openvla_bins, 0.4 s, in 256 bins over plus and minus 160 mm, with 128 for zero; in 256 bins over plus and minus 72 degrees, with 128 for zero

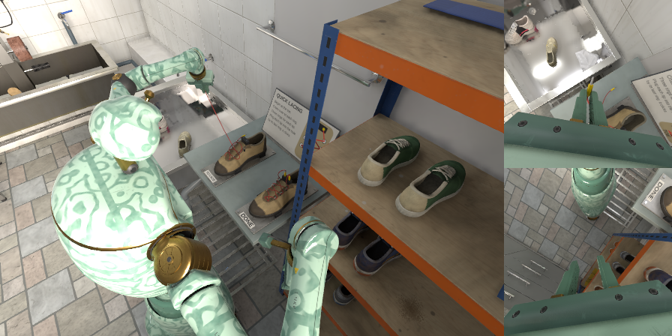R 88 274 674, -15 65 75, 14 -74 66, 34. L -215 -360 1238, 7 30 95, 99 8 -10, 7. Base. Camera 974, -2 -67 -74

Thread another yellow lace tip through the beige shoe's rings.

128 128 128 128 128 128 79 116 111 124 126 134 139 0 128 128 128
